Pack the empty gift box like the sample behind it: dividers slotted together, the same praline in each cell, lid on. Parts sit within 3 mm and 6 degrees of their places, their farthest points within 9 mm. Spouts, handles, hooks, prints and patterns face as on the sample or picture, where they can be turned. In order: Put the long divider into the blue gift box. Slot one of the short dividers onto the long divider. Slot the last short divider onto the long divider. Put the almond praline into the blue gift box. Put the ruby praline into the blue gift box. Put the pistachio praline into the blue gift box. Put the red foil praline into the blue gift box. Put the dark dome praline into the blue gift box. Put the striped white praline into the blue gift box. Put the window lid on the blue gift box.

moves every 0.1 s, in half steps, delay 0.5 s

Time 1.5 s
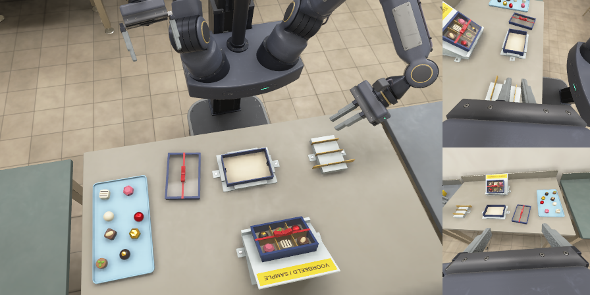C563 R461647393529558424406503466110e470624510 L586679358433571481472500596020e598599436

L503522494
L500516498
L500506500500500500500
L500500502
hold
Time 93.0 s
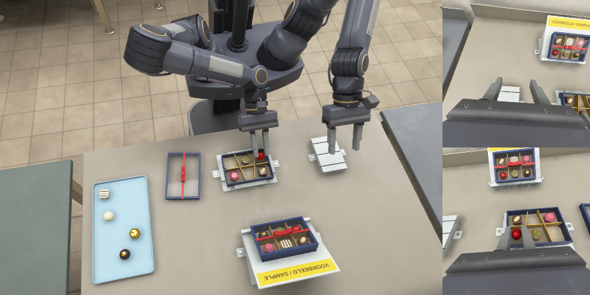C563 R536701345515562423402500480022e461625377 L589678339512574434402499481060e597596444

R506498503
R517500506
R517502506
R511506505
R504510503
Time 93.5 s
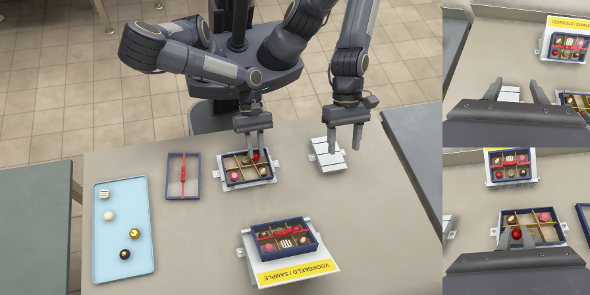C563 R532702345515562423402500480022e458625378 L589678339512574434402499481060e596596445

R502514502
R500512502e498516488
R498506502500500500503
R498504502
hold
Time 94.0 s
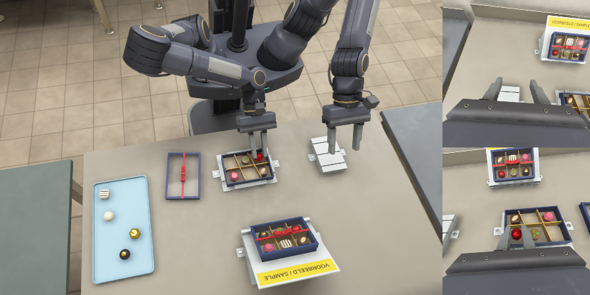C563 R535702345515562423402500480022e461626377 L589678339512574434402499481060e597596444

hold
hold
hold
hold
R498494502
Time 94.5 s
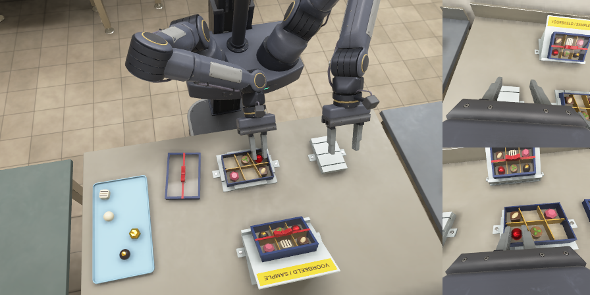C563 R535705345515562423402500480025e461629374 L589678339512574434402499481060e597596445

R498492502
R498490500
R498488500
R498478500
R494466497500500500511
R473464481500502500500
R451470462500506500500
R430480447502508500500
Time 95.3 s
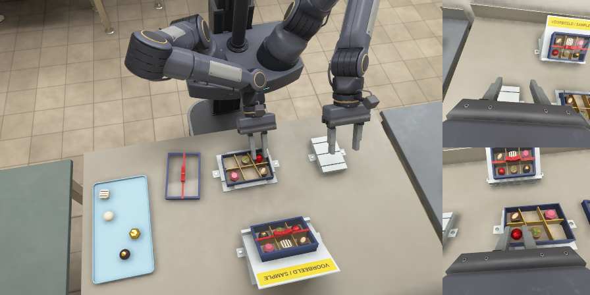C563 R535704345515562423402500480025e461628375 L589678339512574434402499481060e597596445

R419490438502510500500
R415494437502510500500e442496536
R415496435502512500500
R415496437502512500500
R415496435502510500500
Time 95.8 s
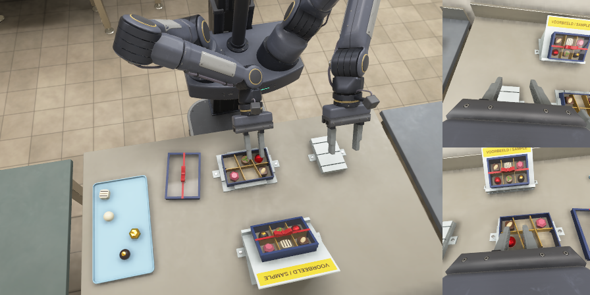C563 R529697341514562423402500482034e454622382 L589678339512574434402499481060e597596445

R417498436502510500500
R417498436502510500500e474508514
R417498436502510502500e477512507
R415498435502512502500e480512503
R415498437502512500500e484514498
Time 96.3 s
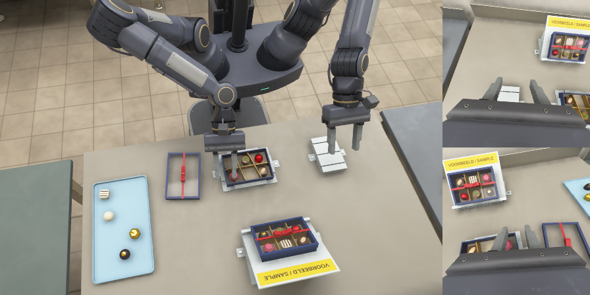C563 R506695323506564423400500492036e439619393 L589678339512574434402499481060e597596445

R415500437502510500500e485518494
R417502436502510500500e487524490
R417500434502510500500e488528483
R417500436502510500500e487532479
R415500437502512500500e489536477
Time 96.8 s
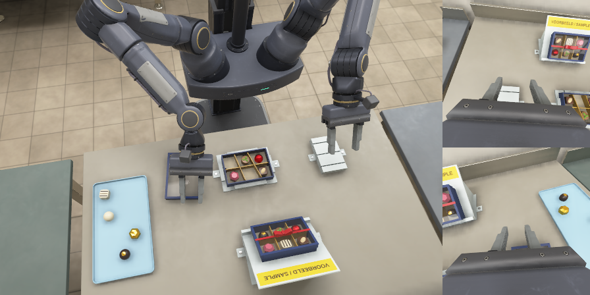C563 R483695305498566425400500502036e433621397 L589678339512574434402500481060e597596445

R419502440502512500500e490542473
R426502445502510502500
R444506457
R466510472500504500500
R482514488
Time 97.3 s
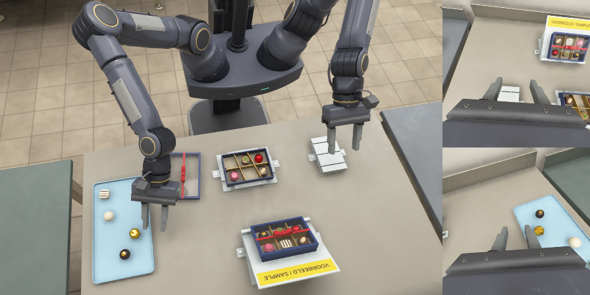C563 R459696287492568427401500512036e428627394 L589678339512574434402500481060e597596445

R491516495
hold
hold
hold
hold
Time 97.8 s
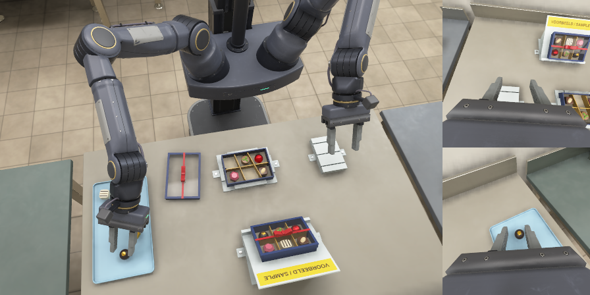C563 R442698274486570430402500519036e426637388 L589678339512574434402500481060e597596445

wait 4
R503496504
hold
R502498502
hold
hold
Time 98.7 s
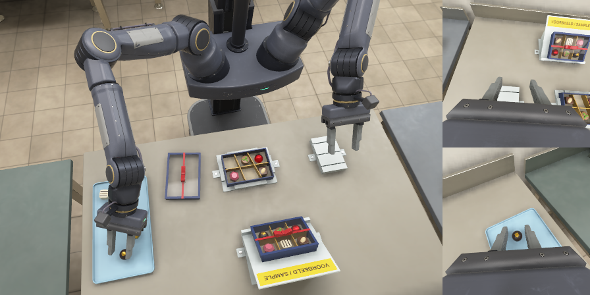C563 R440701273486569429402500520036e426639387 L589678339512574434402500481060e597596445

R500502502
R500506502
R502510502
R502510502500498500500
R502510502
R500508502
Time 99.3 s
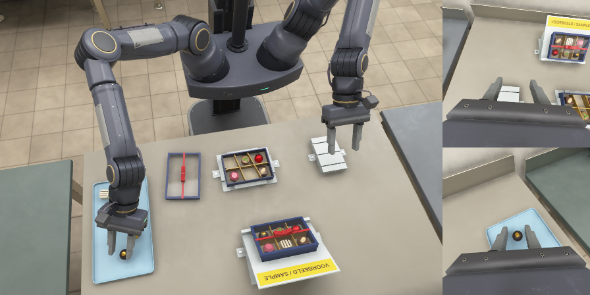C563 R441701273486569429402500520036e426639387 L589678339512574434402500481060e597596445

R501508504
R501508504
R502508502500500500497
R502508502
R500504502
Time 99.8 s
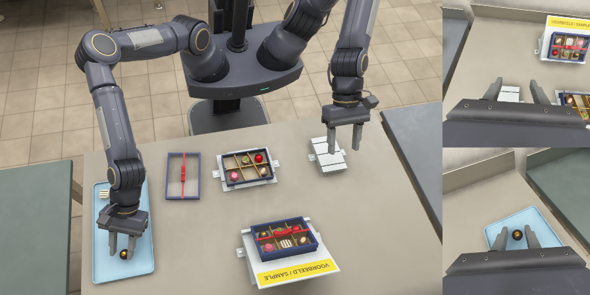C563 R441704273487570429402500519036e426640387 L589678339512574434402500481060e597596445

R500500502498500500497
hold
R502496502500500500497
hold
R501498504500498500497
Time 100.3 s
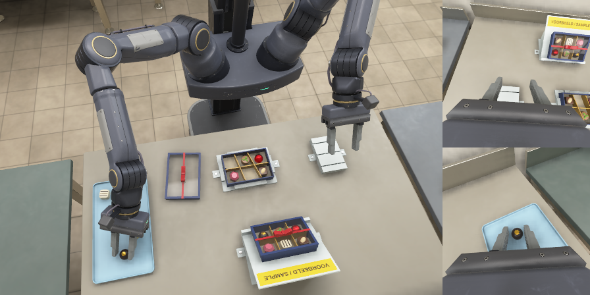C563 R441707273487570430402500519033e426641386 L589678339512574434402500481060e597596445

R501498504
R500498502500500500497
hold
hold
R500482502
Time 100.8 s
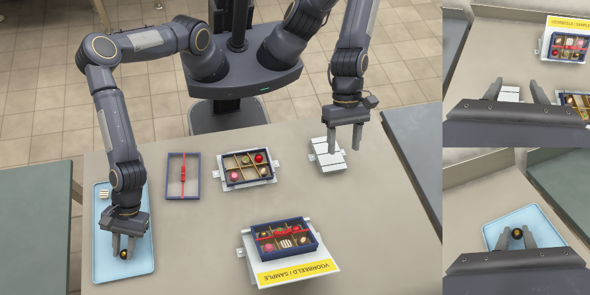C563 R441707273487569429402500519024e426641386 L589678339512574434402500481060e597596445

R503462504
R505444507
R514436514500498502500
R535448534500494502500
R558466555500492500500
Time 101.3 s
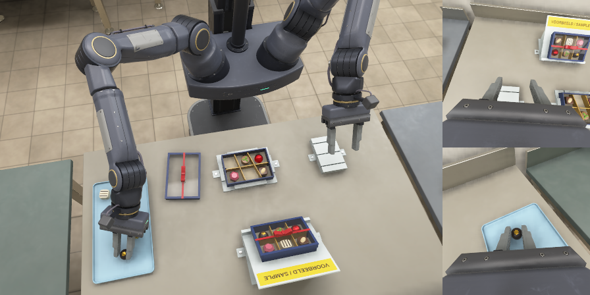C563 R441707273487570429402500518023e426641386 L589678339512574434402500481060e597596445

R570482569500490500500
R579490576500488500500e504458534
R579496578500488500500
R579498576500488500500
R581498576500488500500
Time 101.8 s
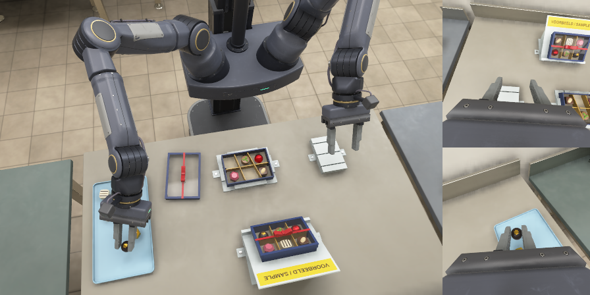C563 R446694278489569429401500516023e427633390 L589678339512574434402500481060e597596445

R581498576500488500500
R579498576502488500500
R579498576502488498500e512482515
R578500574500488498500
R576502575500488500500
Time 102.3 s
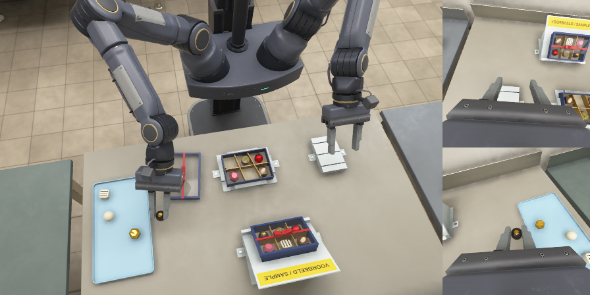C563 R467692298496569428400500505023e429621400 L589678339512574434402500481060e596596444

R579502576500488500500
R579502576500488500500
R576502575502488500500
R572504571502488500500e517502480
R553510553500490500500
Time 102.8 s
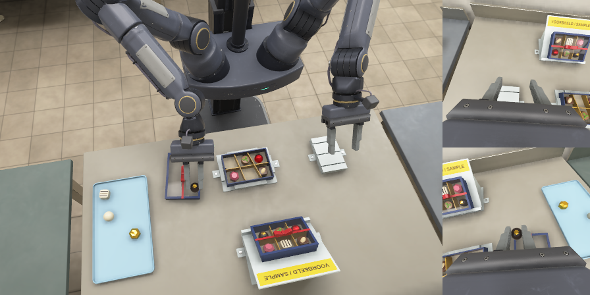C563 R491692320506569428400500492023e435613405 L589678339512574434402500481060e597596444

R535514536500494500500
R521518521
R510518511
R505512505
R500502502500498500500
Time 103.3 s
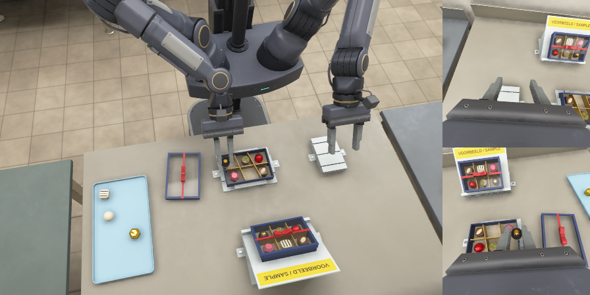C563 R510693337513569429402500483023e439611403 L589678339512574434402499481060e596596444

hold
R498498502
hold
hold
hold
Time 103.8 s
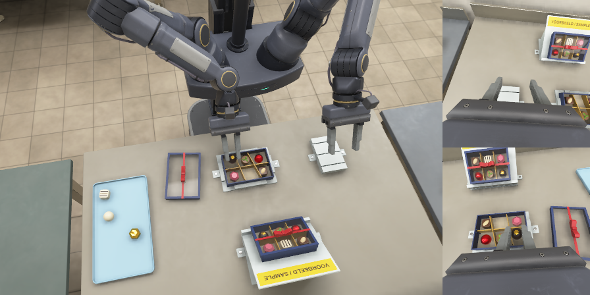C563 R514697341514569429402500481023e441614397 L589678339512574434402500481060e596596444

hold
R498500500
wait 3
R498508502
R499516504500498500500
R499520504
R500518502
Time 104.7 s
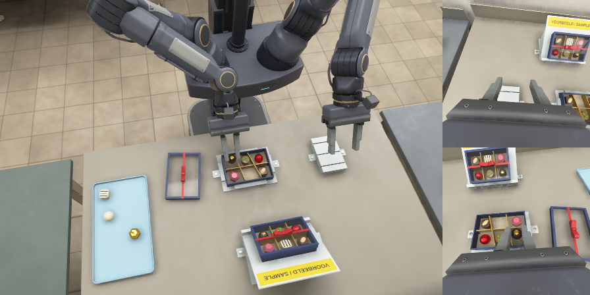C563 R514697340514569430402500480023e441614397 L589678339512574434402500481060e596596444

R506510503
R513502504
R515498504
R513498504
R509500505
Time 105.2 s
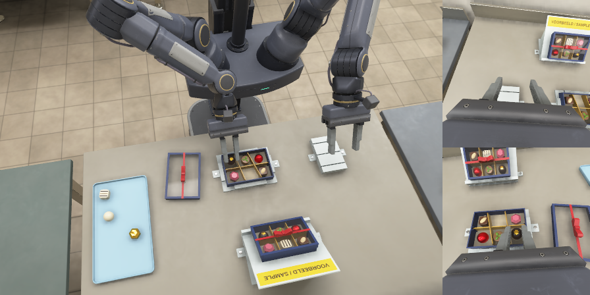C563 R513701341515570430402500479023e441616395 L589678339512574434402500481060e596596444

hold
R492498501
R484498498
R484502498
R490506499
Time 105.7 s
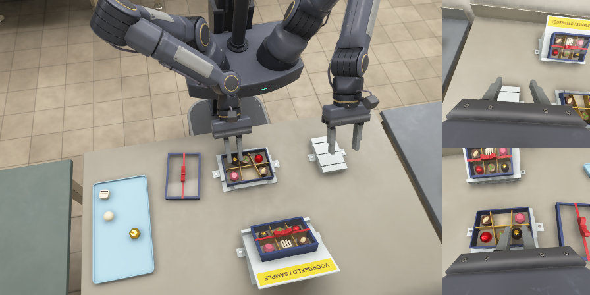C563 R516702341515569430402500479023e443618392 L589678339512574434402500481060e596596444

R496510501
R498514500
R498512502
R498508502500500500503
hold
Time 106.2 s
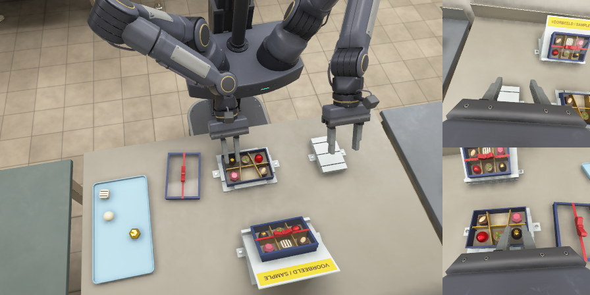C563 R514703341515570430402500479023e441618393 L589678339512574434402500481060e596596444

R500500502
hold
hold
hold
hold
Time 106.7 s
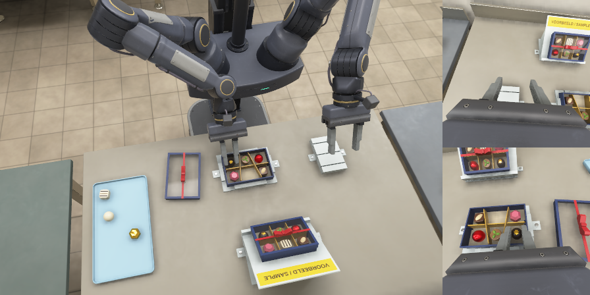C563 R513705341515570430402500479023e441620391 L589678339512574434402500481060e596596444

hold
R500496502
R500492502
R502488502e497500504
R502486502
R500478502
R496466501500502500511
R475462495500512500500
R456466488500524500500
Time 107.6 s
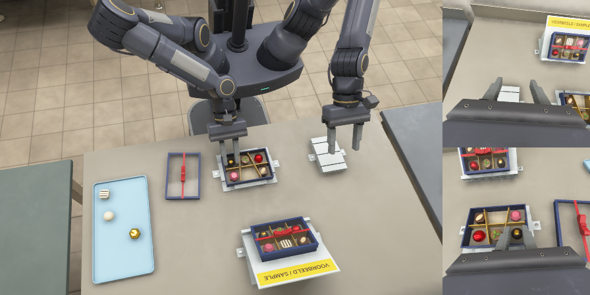C563 R513705341515570430402500479026e441619391 L589678339512574434402500481060e596596444

R439478482502532500500
R431490479502536500500
R429496481502538500500
R429496481502538500500e493500505
R429496481502538500500
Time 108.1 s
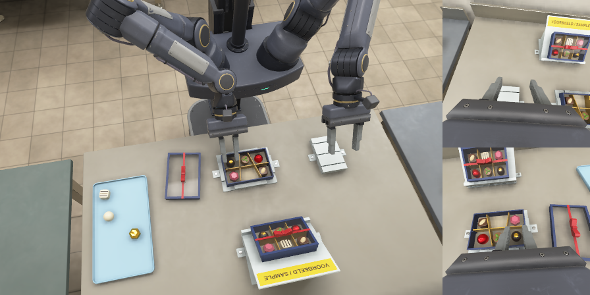C563 R511698340513570429401500483026e440615398 L589678339512574434402499481060e597596445

R427498481502538500500
R429498481502536500500
R429498483502538500500
R429498483502538500500
R431498483502538500500
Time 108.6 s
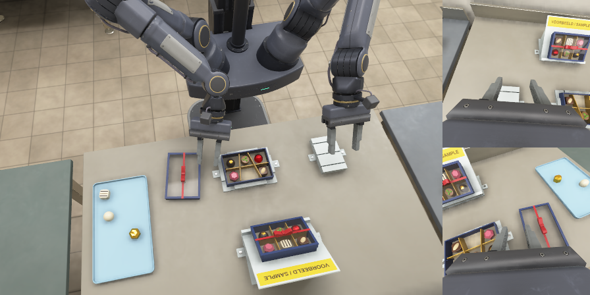C563 R491695334487571431402501520037e439611403 L589678339512574434402499481060e597596445

R429498483500538500500e490514487
R431498483500538500500
R429498483502538498500
R431500485502536498500
R429500485502538500500
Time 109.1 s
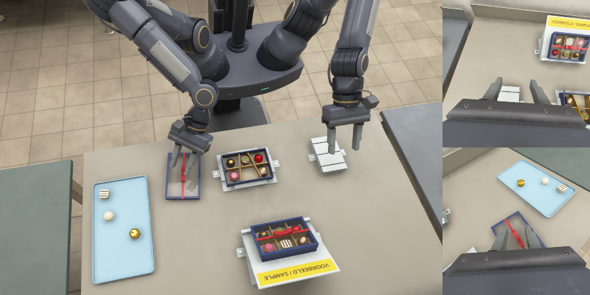C563 R473695330467573440413501550037e438612404 L589678339512574434402500481060e597596445

R431500485502538500500
R433500483500538498500
R433500485500536500500e491526477
R431500485502536500500
R431500485502538498500
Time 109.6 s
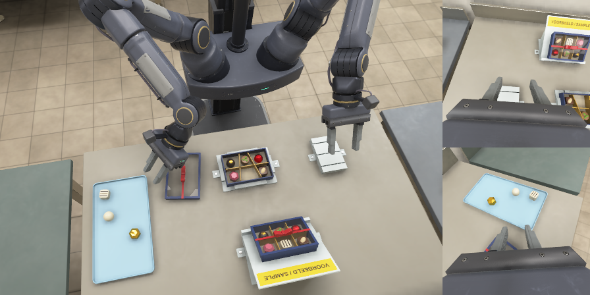C563 R454695325449574457437501577037e436615401 L589678339512574434402500481060e597596445

R435500484500536498500
R438502486500534500500
R450508490500528500500
R467512492500520500500
R479514497500512500500
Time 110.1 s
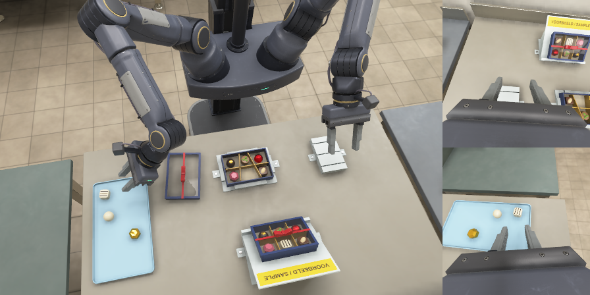C563 R432696320437576481472500596037e434622394 L589678339512574434402500481060e597596445

R490516499500506500500
R496510501
hold
hold
hold
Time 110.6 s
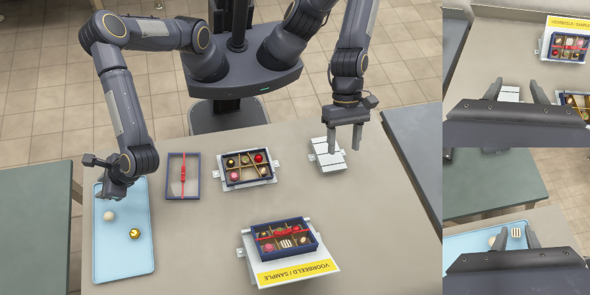C563 R419699317436577499498500600037e434629388 L589678339512574434402500481060e597596445

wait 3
R504496503
hold
R502498502
hold
hold
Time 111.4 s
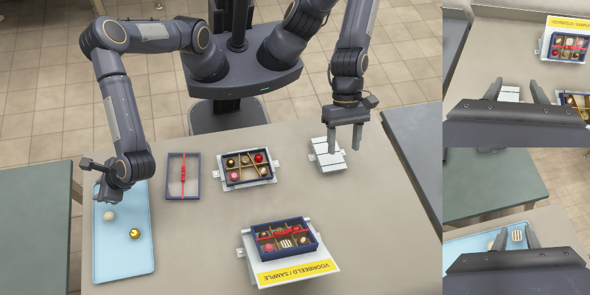C563 R418701316436577500499500600037e433630387 L589678339512574434402500481060e597596445

hold
R500502502
R502506502
R502510502
R502510502
R500510502
R500510502
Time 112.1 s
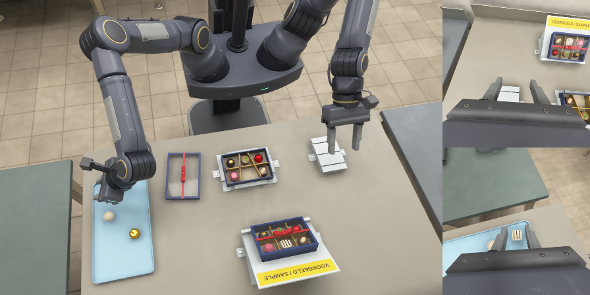C563 R418701316436577500499500600037e434630387 L589678339512574434402500481060e597596445

R500510502
R500508502
R500508502498500500497
R503506504
R503504504
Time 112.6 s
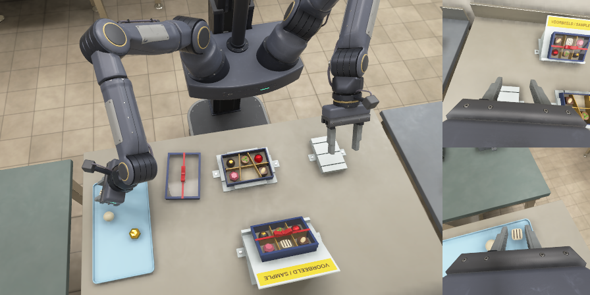C563 R418704316436577500499500600037e433631386 L589678339512574434402500481060e597596445

R500500502500500500497
hold
R500498502500500500497
hold
R500498502500500500497
